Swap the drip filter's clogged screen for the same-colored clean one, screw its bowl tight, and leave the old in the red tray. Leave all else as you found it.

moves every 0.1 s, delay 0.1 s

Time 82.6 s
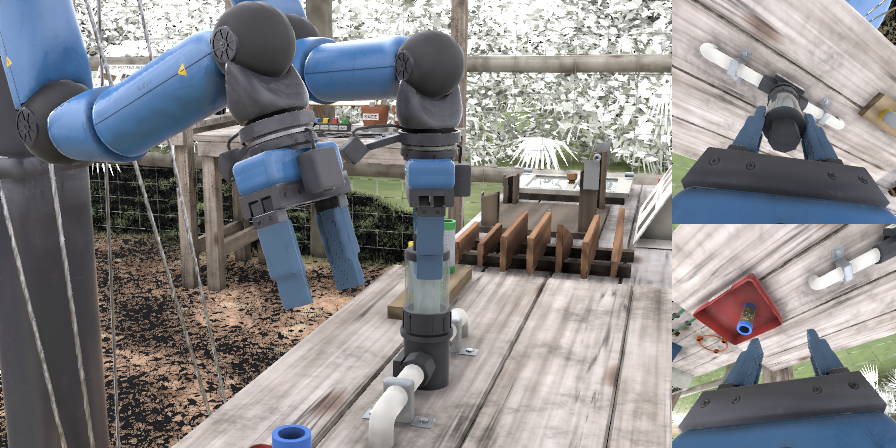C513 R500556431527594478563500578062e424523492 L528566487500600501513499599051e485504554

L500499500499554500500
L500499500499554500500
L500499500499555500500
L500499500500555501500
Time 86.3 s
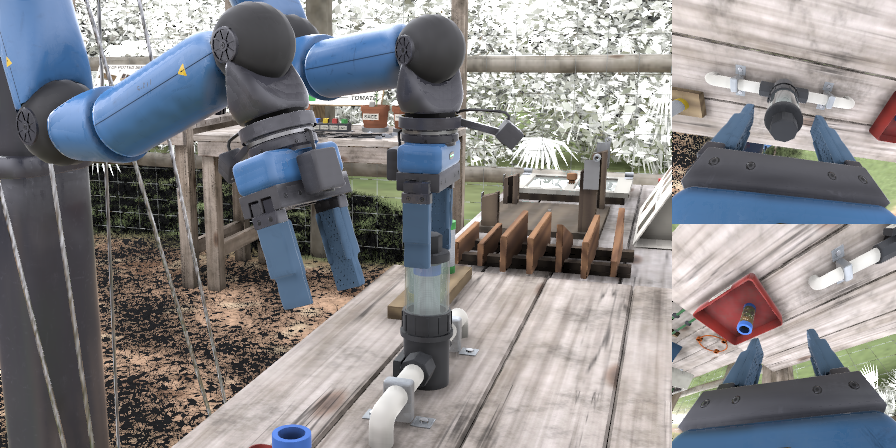C513 R500556431527594478563500578062e424523492 L528560486500600500464500407080e485504554

L511469512496497496508
L521482524492494493500
L530493535487491490512
L531498537486490489500
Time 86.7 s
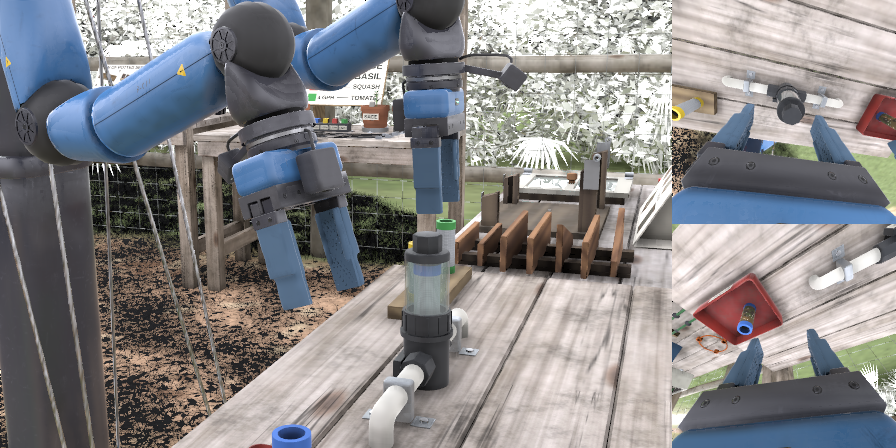C513 R500556430527594479563500578062e424523492 L533548492507600493469495405080e484508559

L527498533488491491511
L519498523492494493500
L512499513495497496500
L505500505498498498500
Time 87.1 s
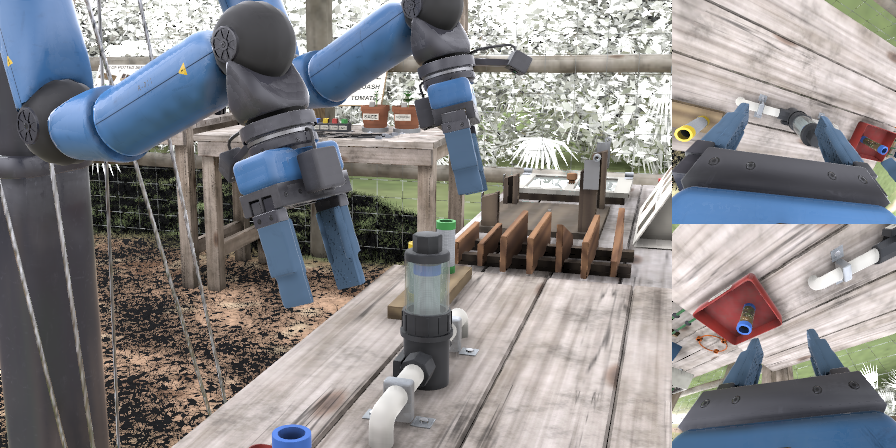C513 R500556431527594478563500578062e424523492 L544547506522595477479482404094e480517574

hold
L500500499500500500500
hold
hold
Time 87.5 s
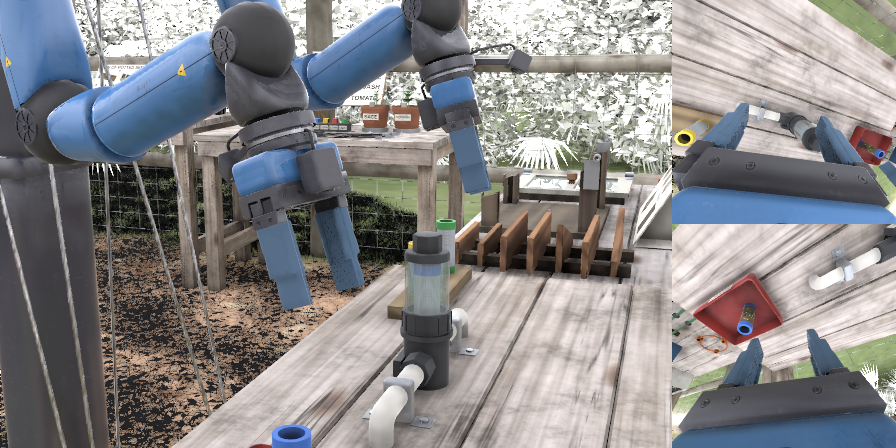C513 R500556431527594478563500578062e424523492 L546547507524594476480480404094e480518576

hold
hold
hold
hold
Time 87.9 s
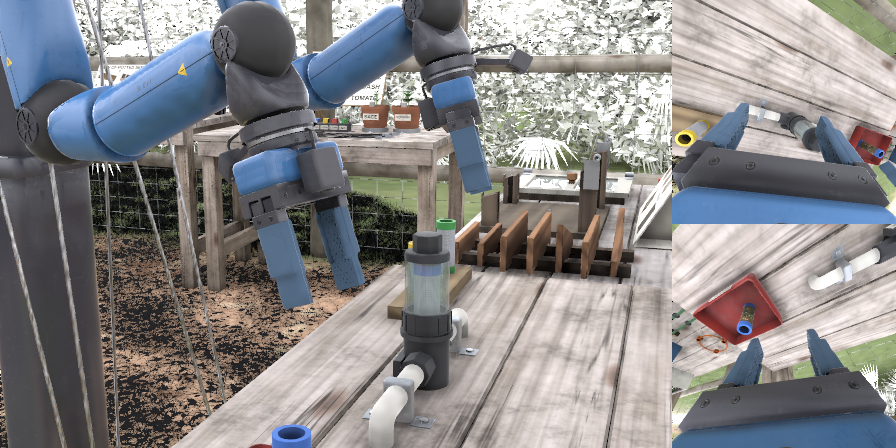C513 R500556431527594478563500578062e424523492 L546547507523594475480480404094e480518576

hold
hold
hold
hold
